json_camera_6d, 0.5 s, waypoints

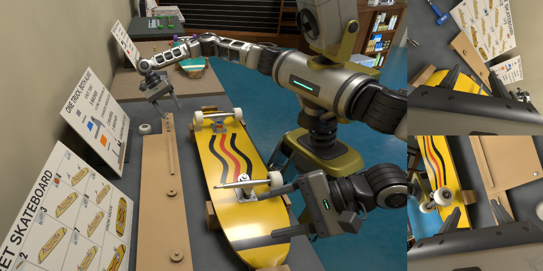R -135 -101 1085, 51 85 14, -85 47 26, 69. L 135 159 519, -85 35 38, -33 -94 13, 64. Base. Camera 645, -1 -83 -56
{"right": {"position": [-0.135, -0.101, 1.085], "rotation": [-0.157, 0.246, -0.956, -0.846, 0.466, 0.259], "gripper": 0.069}, "left": {"position": [0.135, 0.159, 0.519], "rotation": [-0.405, 0.015, -0.914, -0.326, -0.937, 0.129], "gripper": 0.064}, "base": [0.000, 0.000, 0.000]}

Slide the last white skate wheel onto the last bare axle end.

{"right": {"position": [-0.176, -0.100, 1.112], "rotation": [-0.856, 0.341, -0.388, -0.373, 0.113, 0.921], "gripper": 0.069}, "left": {"position": [0.135, 0.158, 0.519], "rotation": [-0.405, 0.015, -0.914, -0.326, -0.937, 0.129], "gripper": 0.064}, "base": [0.000, 0.000, 0.000]}
